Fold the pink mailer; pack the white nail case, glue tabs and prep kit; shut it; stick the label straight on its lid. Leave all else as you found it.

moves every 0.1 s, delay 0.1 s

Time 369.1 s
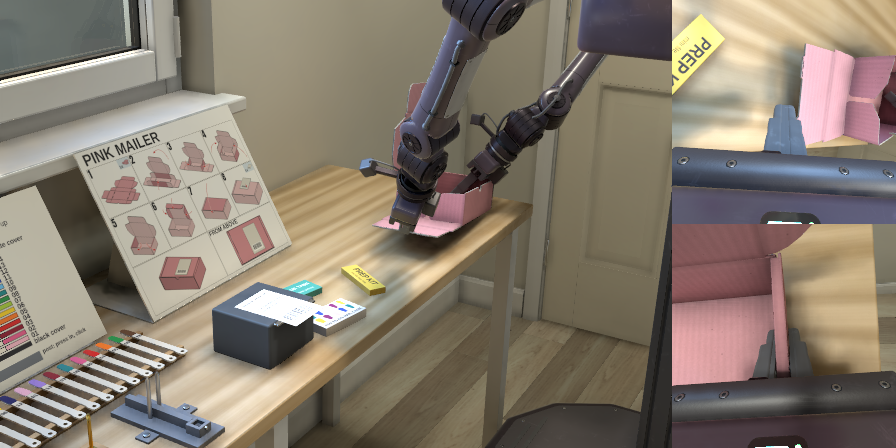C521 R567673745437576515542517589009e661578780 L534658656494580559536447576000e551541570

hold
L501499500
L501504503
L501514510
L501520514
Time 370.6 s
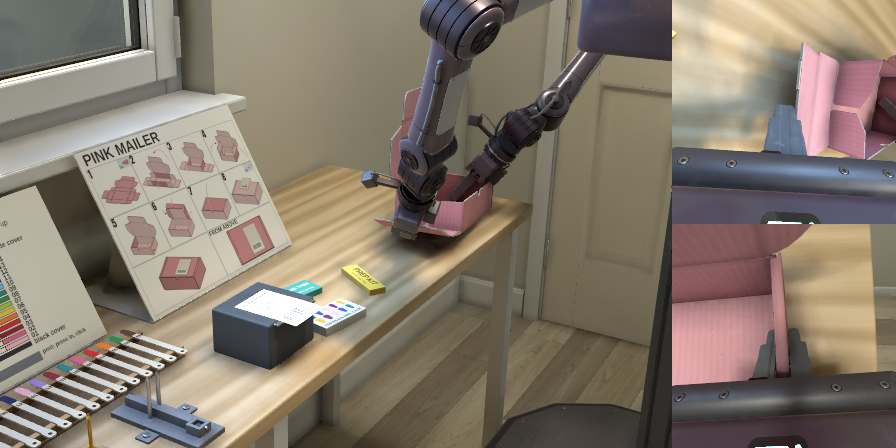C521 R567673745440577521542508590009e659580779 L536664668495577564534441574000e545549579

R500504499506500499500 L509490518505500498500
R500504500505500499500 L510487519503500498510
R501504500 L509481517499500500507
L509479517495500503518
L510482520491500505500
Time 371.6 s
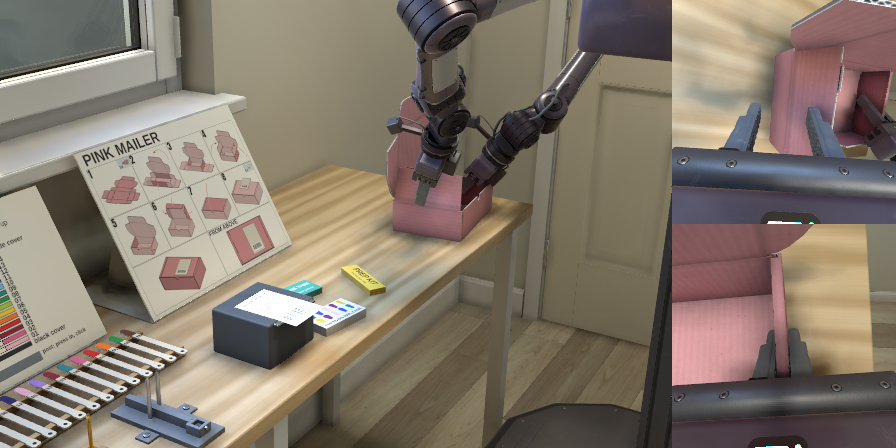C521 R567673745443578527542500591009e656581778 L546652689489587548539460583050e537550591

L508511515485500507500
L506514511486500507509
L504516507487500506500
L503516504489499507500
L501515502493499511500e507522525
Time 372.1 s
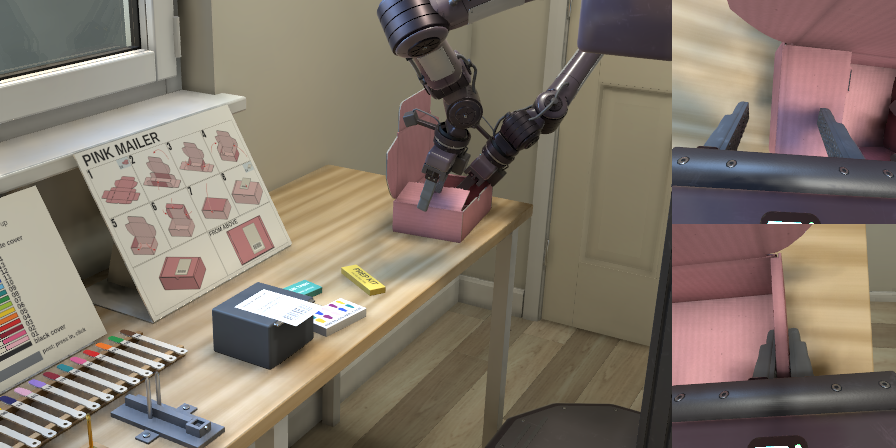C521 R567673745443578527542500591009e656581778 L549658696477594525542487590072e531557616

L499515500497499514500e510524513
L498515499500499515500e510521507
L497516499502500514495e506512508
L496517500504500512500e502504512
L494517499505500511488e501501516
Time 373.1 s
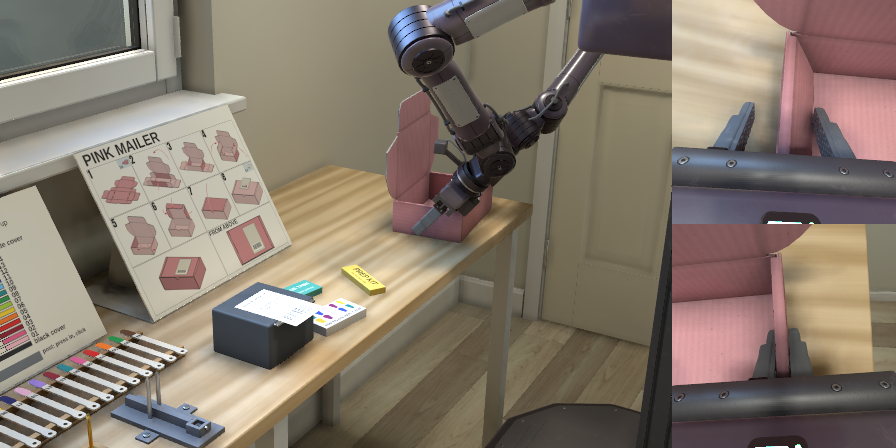C521 R567673745443578527542500591009e656581778 L546672697442577527542500591060e536567633

L500500498500500500460
L500500499500500500460
L500500499500500500460
hold
hold
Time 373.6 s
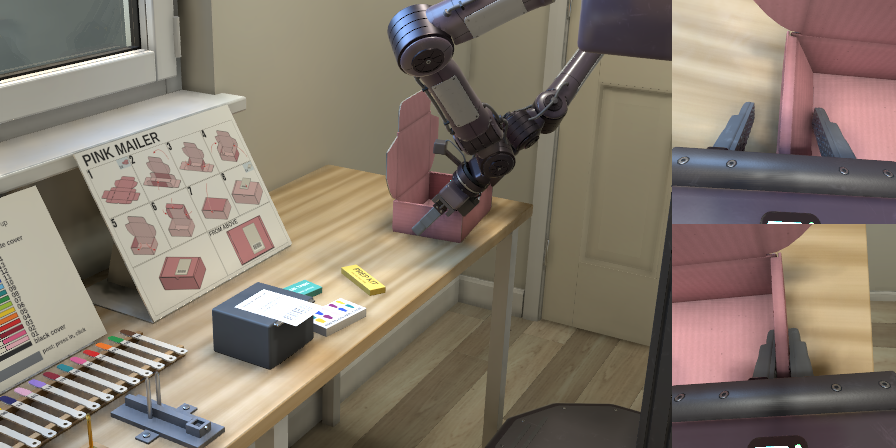C521 R567673745443578526542500591009e656581778 L545672697442577527542500591054e536567633

L500500499500500500460
L498501497499500501466
hold
hold
hold
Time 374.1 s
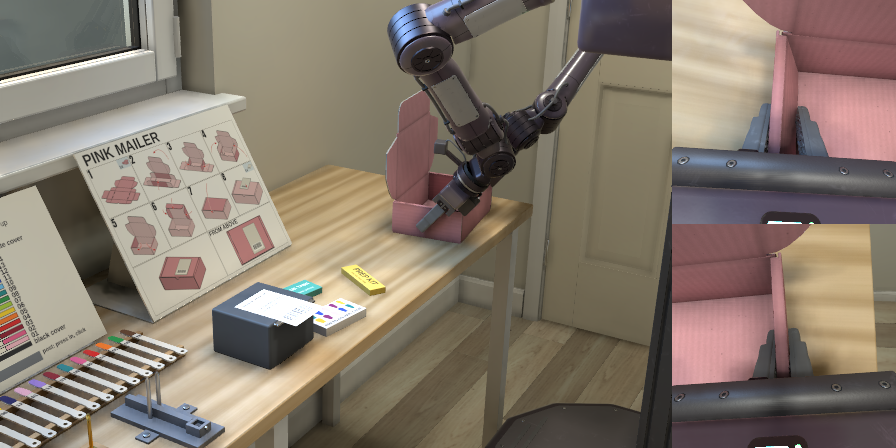C521 R567673744443578526542500591009e655581778 L546672697443577529543498590023e536567633

L499501497
hold
hold
hold
L501504501500500500497
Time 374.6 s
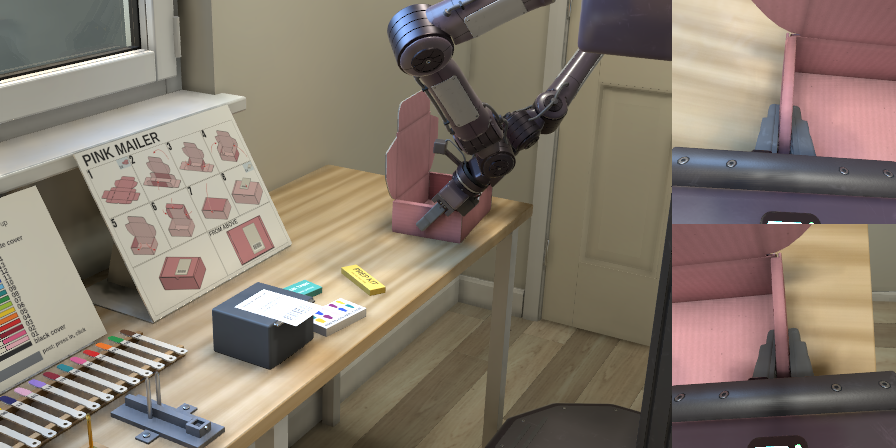C521 R567673744443578526542500591009e655581778 L545672696441576527542500591009e536567633

L501507501
L501510501
L501512501500500499505
L501513501
L501512500
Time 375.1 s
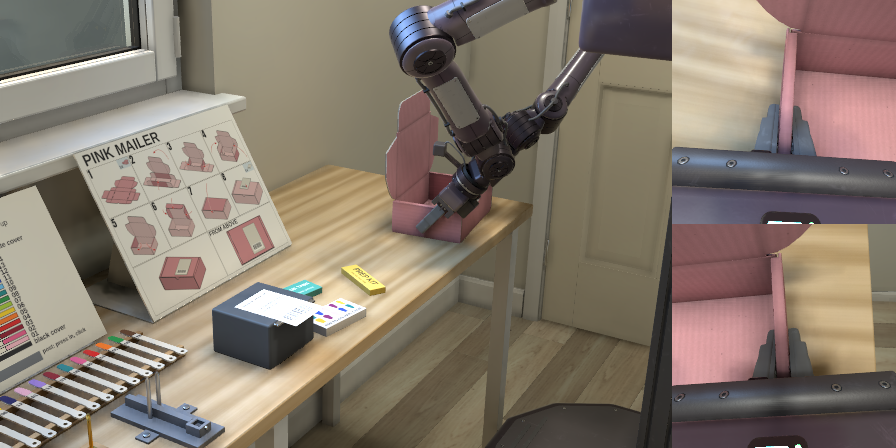C521 R567673744443578527542500591009e655581778 L545673696442577527542500591010e536568633

L501507501
L500501501
L500499501
hold
hold
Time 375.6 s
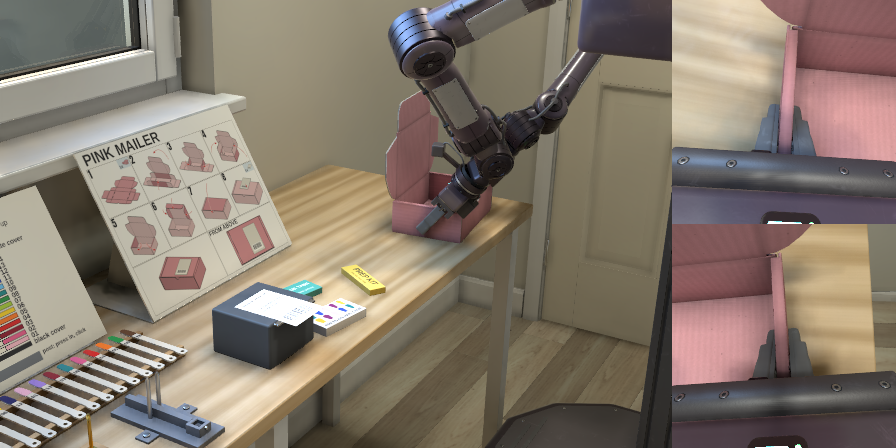C521 R567673744443578527542500591009e656581778 L545674696443578526542500591009e536568631

hold
R501504502501500501531 L500499502501500502531
hold
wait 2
L501500501
hold
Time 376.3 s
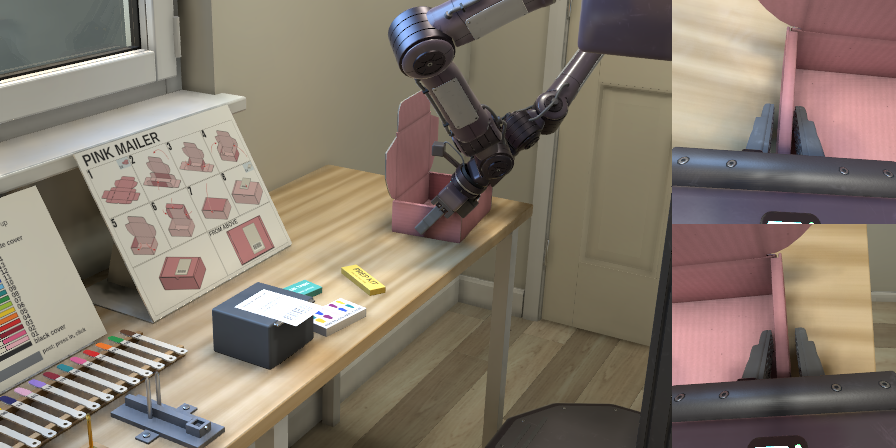C521 R567673744443577527543500590030e655581778 L545673697443577527542500591027e536568632

L501501500
R501504502
R501501502 L501498500
R501483502 L501482500
R501463502 L501463499500500501497
R501451501501496501500 L501455496500501501500
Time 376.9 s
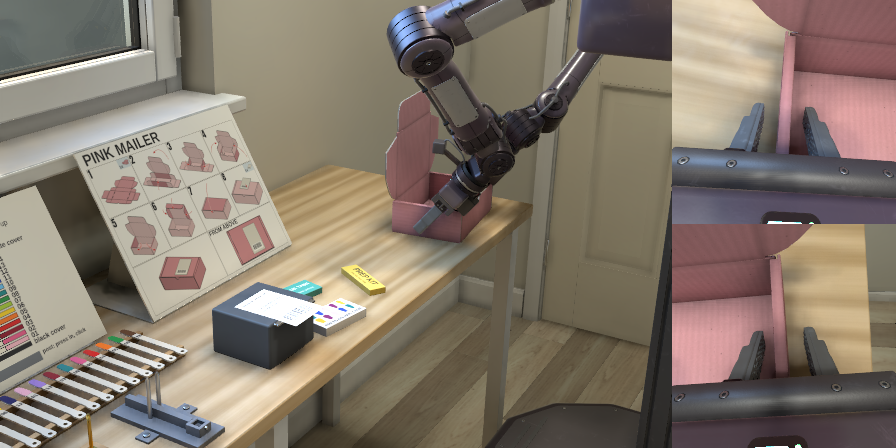C521 R567671745443578527543500591040e657580779 L545670697442577527542500591040e535567630

R504452502501491499500e518474518 L500456490499504500500e492482472
R507462507501482497500e522467520 L496467475496513500500e485460476
R510473511502473496497 L494480461493520499500e483442478
R512484511502474496500 L492490458493520498486e490446476
R511490508501478496500 L492495463493518499500e502469457
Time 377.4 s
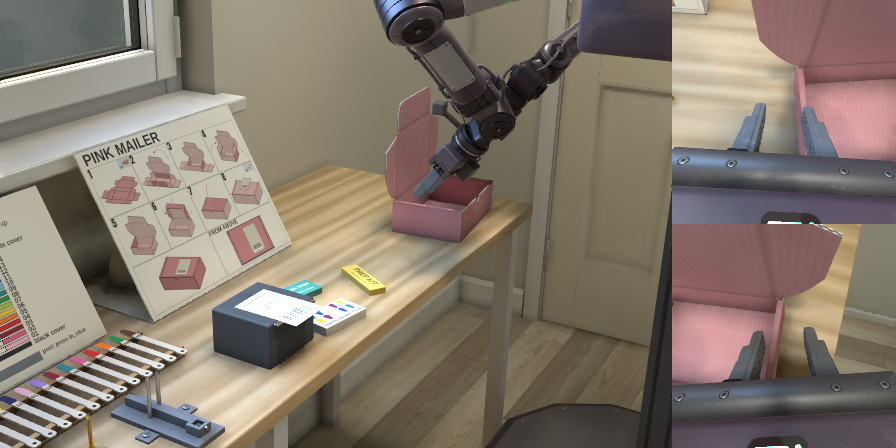C521 R570649748440579513517497598040e668564789 L544651687448579533558505581037e529549616

R510492506501480496500 L491498466494518499507e515489438
R511491508501477495500 L486499461493521499500e526490428
R514489511502472495500 L479499454492526499518e538486425
R516488513502469494500 L475500451491529498500e548489429
R517488514501468494500 L473501450490529498529e547495446
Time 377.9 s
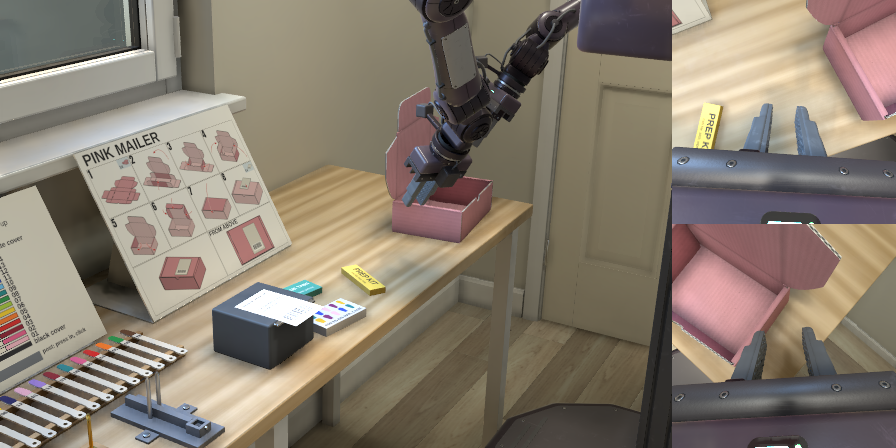C521 R576643753446584489471494596037e675552792 L536649665465585539585512551023e540537583

R517487515501468494500 L473502449490529498500e536496466
R517488516502467494497 L472501449490529498517e523496482
R517488516502467494500 L471501448490529498500e510498492
R517487515502468494500 L471501448489530498510
R513490511502476496500 L471500449489530498500
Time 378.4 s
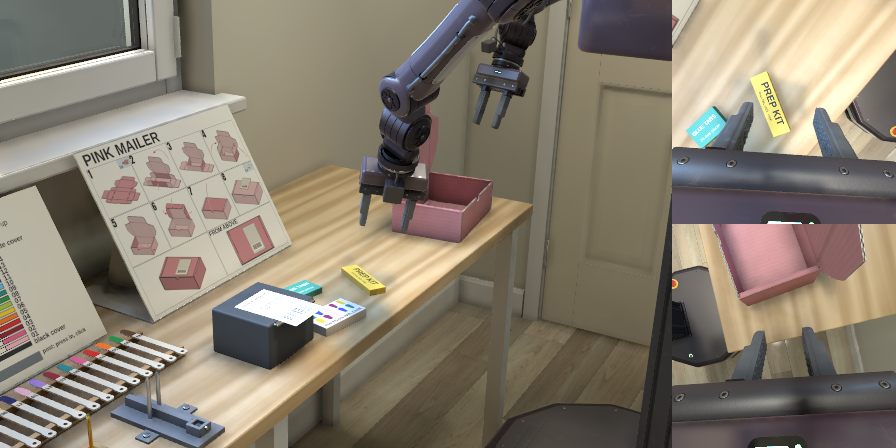C521 R586636762471589465420497560036e674545794 L521650637490593535599512495063e558535564

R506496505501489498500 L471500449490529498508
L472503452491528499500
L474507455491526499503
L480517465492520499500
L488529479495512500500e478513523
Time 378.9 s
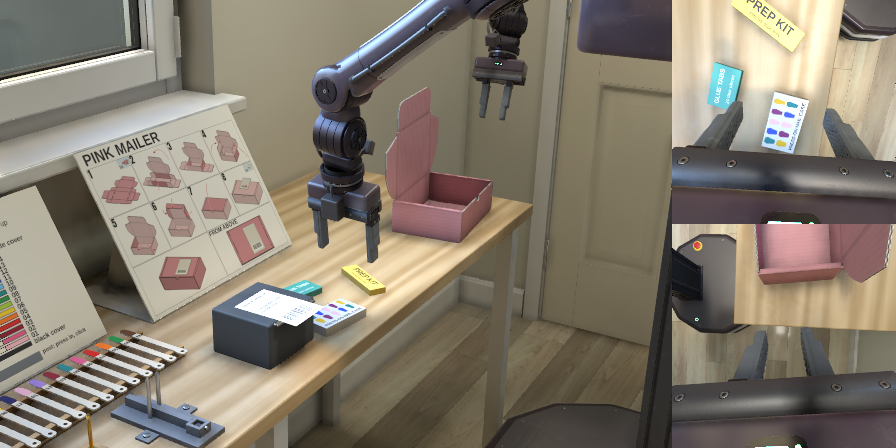C521 R589634765482591462409500542034e671544795 L506652609508598518582503443084e551535570

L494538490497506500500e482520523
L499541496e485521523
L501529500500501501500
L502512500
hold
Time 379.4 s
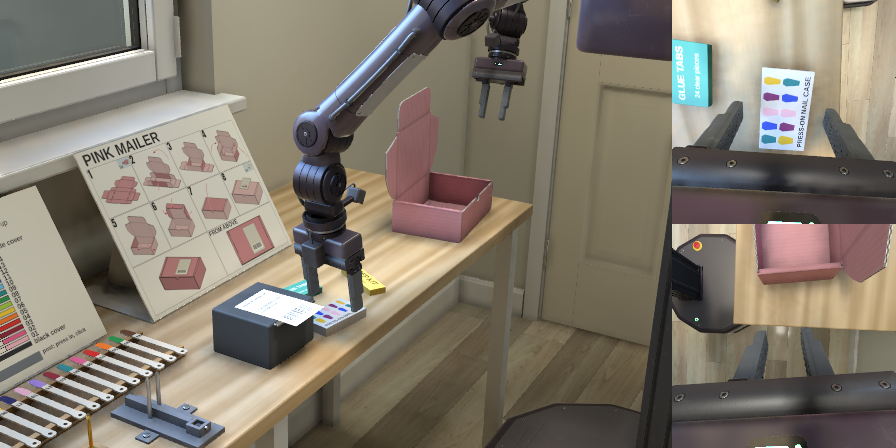C521 R588634765482591462409500542034e671544795 L502670603511599512574499433084e542543581

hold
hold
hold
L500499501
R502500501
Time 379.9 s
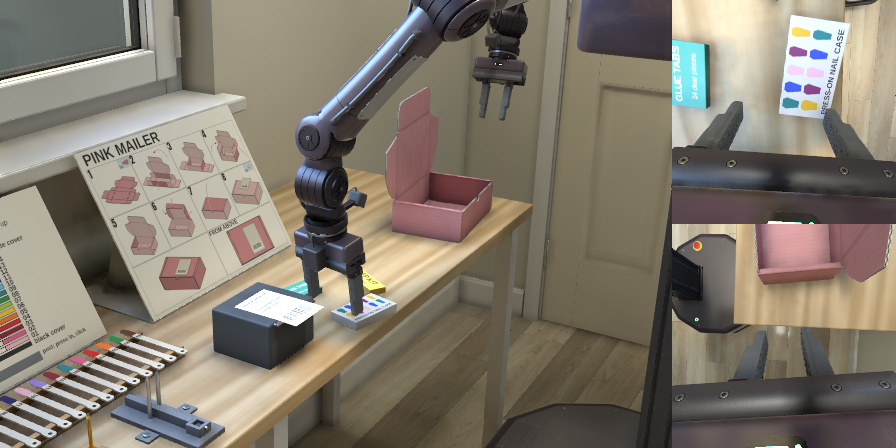C521 R589634765482591462409500542034e671544795 L502670603511599512574500433084e542544581

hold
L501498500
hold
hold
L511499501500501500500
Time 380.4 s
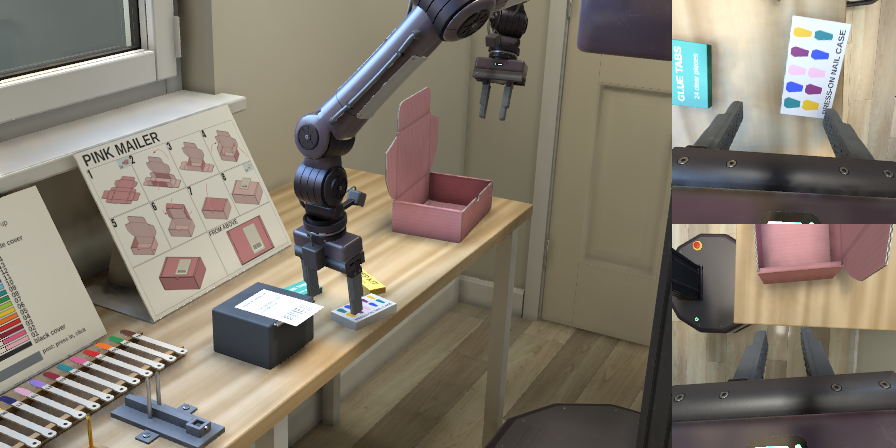C521 R589634765482591462409500542034e671544795 L502670603511599512574500433084e542544581

L521499502500502500500
L525499501500502500500
L523499501500502500500
L514500501500502500500
hold
